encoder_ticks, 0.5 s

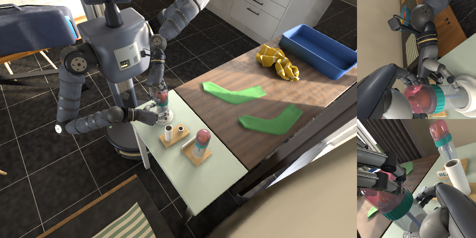R joints 15 36 -28 132 65 -49 59, 397 -1 77, -24 90 -37, 97 26 0, 52, tips 15 13 124, 24 80 126, 6 79 125, -10 43 56, -22 41 51. L joints 142 25 -117 138 67 -43 49, 391 5 164, 48 16 -86, -33 95 -1, 49, tips 11 -13 124, 23 -77 125, 6 -77 125, -10 -43 56, -22 -42 51. Torso joints 552. Base. Camera 868 -313 825, -41 38 -83, 62 78 5
2224,2463,1731,3547,2790,1489,2725,52,15,13,124,24,80,126,6,79,125,-10,43,56,-22,41,51,3666,2333,715,3615,2810,1555,2601,49,11,-13,124,23,-77,125,6,-77,125,-10,-43,56,-22,-42,51,552,0,0,2048

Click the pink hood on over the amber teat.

2228,2462,1730,3544,2795,1487,2725,36,17,33,121,23,69,124,7,68,123,-10,43,55,-21,41,51,3640,2327,702,3617,2778,1552,2617,34,18,-57,111,22,-55,120,6,-55,119,-11,-43,56,-21,-42,51,551,0,0,2048
